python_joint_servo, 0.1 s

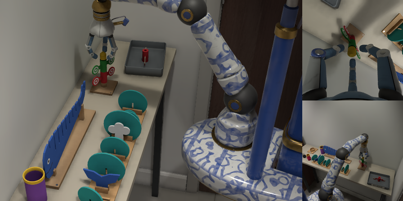R joints 3 31 6 66 -4 84 -107, 587 6 155, 0 0 -100, -33 94 0, 43, tips 0 -32 146, 25 14 146, -25 14 146. Torso joints 468. Base. Camera -232 1362 1135, 33 -73 -60, -90 -44 3
arm.servo_j([0.054, 0.535, 0.113, 1.154, -0.062, 1.459, -1.861])
arm.gripper.move(0.043)
arm.move_thumb(0.000, -0.032, 0.146)
arm.move_index(0.025, 0.014, 0.146)
arm.move_middle(-0.025, 0.014, 0.146)
torso.move(0.468)
base.move(0.000, 0.000, 0.000)

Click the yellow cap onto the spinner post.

arm.gripper.move(0.054)
arm.move_thumb(0.000, -0.036, 0.147)
arm.move_index(0.030, 0.017, 0.146)
arm.move_middle(-0.030, 0.017, 0.146)
